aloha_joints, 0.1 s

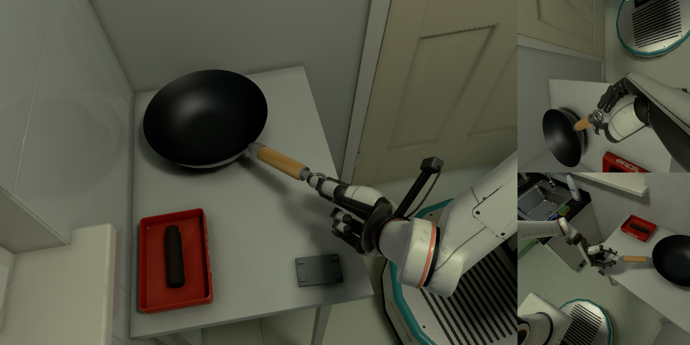R joints -7 19 117 147 -72 104, 552 -176 934, 46 -85 -26, -55 -4 -83, 34, tips 21 39 176, 33 93 178, 9 94 178, -14 57 91, -30 55 80. Torso joints 465. Base. Camera 753 179 1611, -12 -53 -84, -94 33 -8
[-0.123, 0.331, 2.046, 2.564, -1.255, 1.821, 0.25, 0.021, 0.039, 0.176, 0.033, 0.093, 0.178, 0.009, 0.094, 0.178, -0.014, 0.057, 0.091, -0.030, 0.055, 0.080, 0.465, 0.000, 0.000, 0.000]

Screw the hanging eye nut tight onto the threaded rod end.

[-0.187, 0.495, 1.945, 2.648, -1.609, 1.703, 0.25, 0.021, 0.038, 0.176, 0.033, 0.094, 0.178, 0.009, 0.095, 0.178, -0.014, 0.057, 0.093, -0.030, 0.054, 0.082, 0.465, 0.000, 0.000, 0.000]
